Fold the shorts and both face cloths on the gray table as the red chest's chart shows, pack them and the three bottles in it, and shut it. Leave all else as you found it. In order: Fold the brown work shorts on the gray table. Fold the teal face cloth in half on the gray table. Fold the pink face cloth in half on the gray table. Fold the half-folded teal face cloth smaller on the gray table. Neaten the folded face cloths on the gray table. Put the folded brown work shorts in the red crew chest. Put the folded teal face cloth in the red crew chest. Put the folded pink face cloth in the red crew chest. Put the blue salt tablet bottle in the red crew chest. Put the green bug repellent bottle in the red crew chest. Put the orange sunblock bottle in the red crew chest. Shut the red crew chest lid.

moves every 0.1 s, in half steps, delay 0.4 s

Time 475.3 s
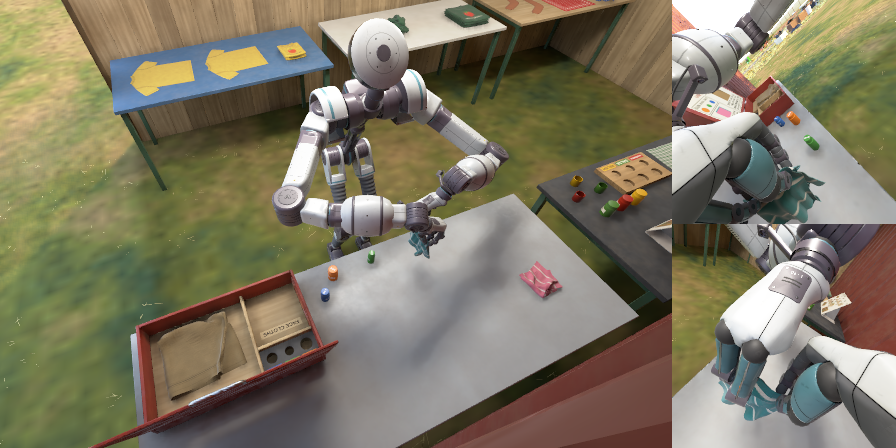C552 R590786454498600499592502538000t522551651i530570654m506567653e457736454 L582786472498599486592507538000t521450652i530430654m506430654e679773564

B500456500
B500457500
B500457500
B500457500
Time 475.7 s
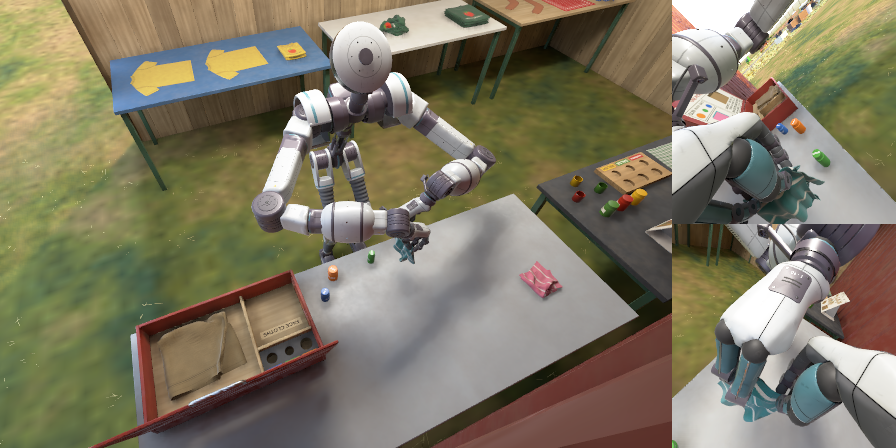C552 R574786447498600499592502538000t522551651i530570654m506567653e440736447 L565786466498599486592507538000t521450652i530430654m506430654e663773558

B500457500
B500458501
B500458500
B500459500
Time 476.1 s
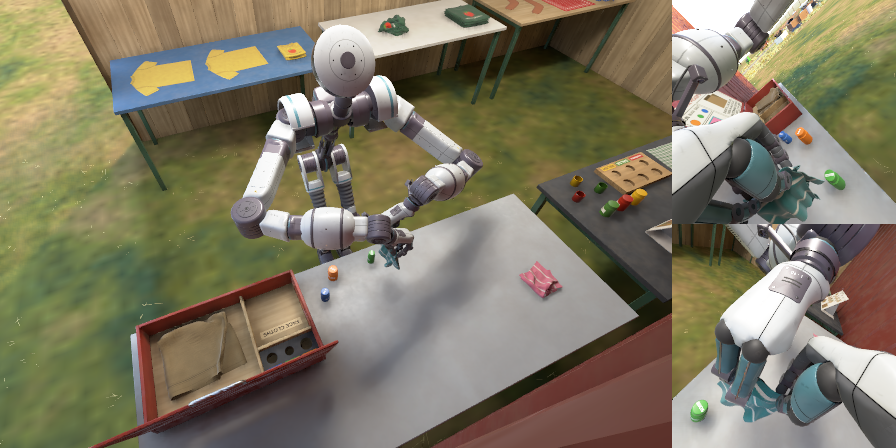C552 R557786440498600499592502538000t522551651i530570654m506567653e424736441 L549786459498599486592507538000t521450652i530430654m506430654e646773551

B500460500
B500460501
B500461500
B500462500
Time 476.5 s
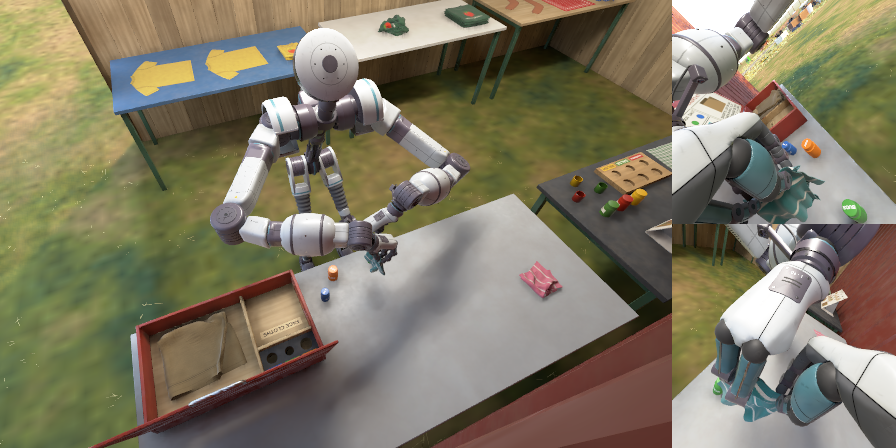C552 R542786433498600499592502539000t522551651i530570654m506567653e408736434 L533786452498599486592507538000t521450652i530430654m506430654e630773544

B500463500
B500464501
B500465500
B500466500
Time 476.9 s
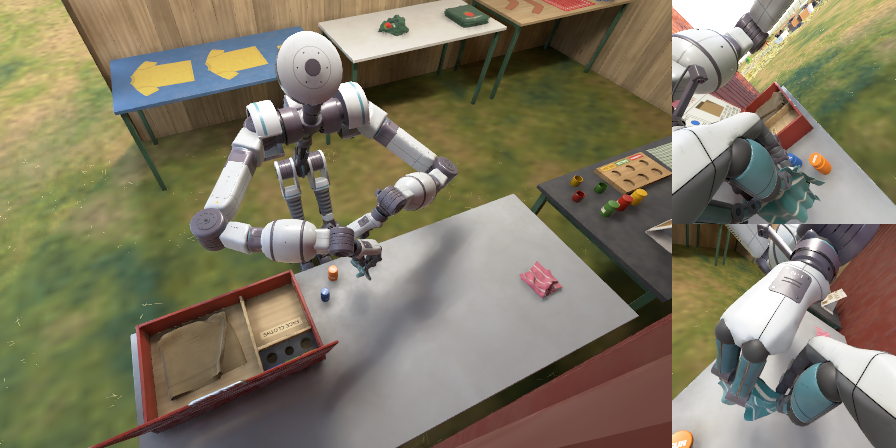C552 R527786427498600499592502539000t522551651i530570654m506567653e393736427 L518786446498599486592507538000t521450652i530430654m506430654e615773538

B500467500
B500469500
B500470500
B500471500
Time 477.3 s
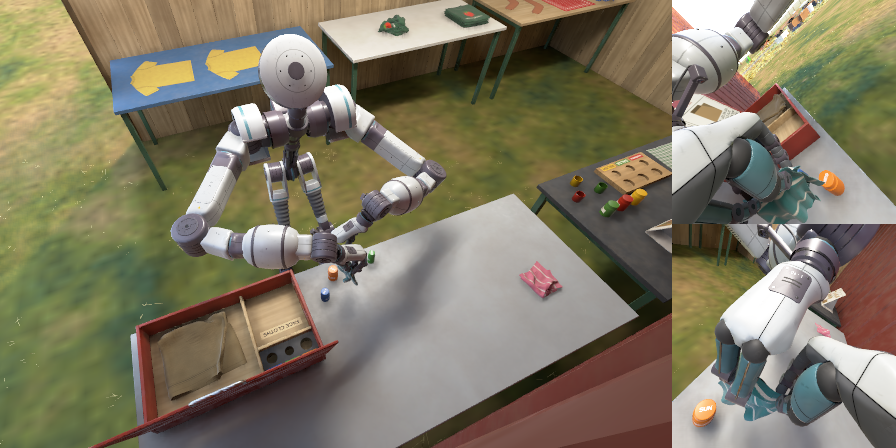C552 R513786421498600499592502539000t522551651i530570654m506567653e380736421 L505786440498599486592507538000t521450652i530430654m506430654e602773532

B500473501
B500474500
B500476500
B500477500
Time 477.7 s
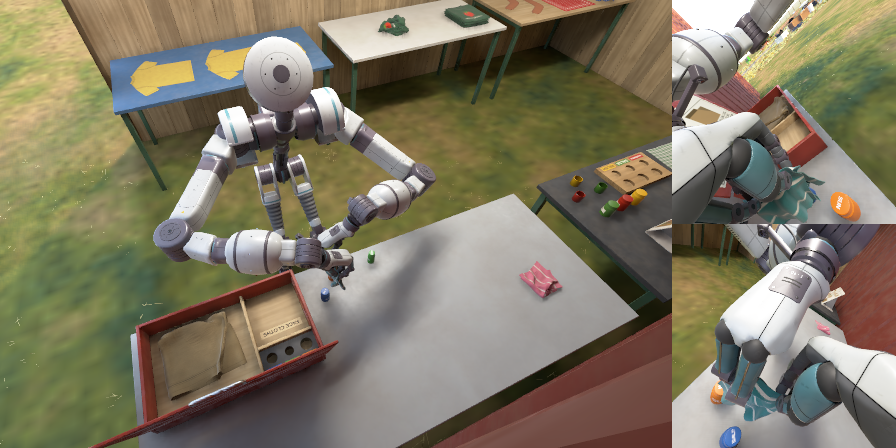C552 R501786416498600499592502539000t522551651i530570654m506567653e368736416 L492786435498599486592507538000t521450652i530430654m506430654e590773527

B500479500
B500480500
B500482500
B500484500
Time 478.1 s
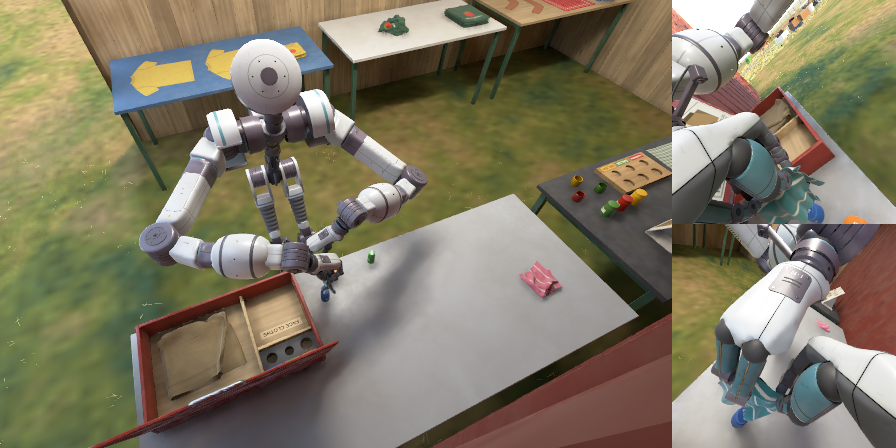C552 R490786412498600499592502539000t522551651i530570654m506567653e356736411 L482786430498599486592507538000t521450652i530430654m506430654e578773522

B500485500
B500487500
B500489501
B500491500
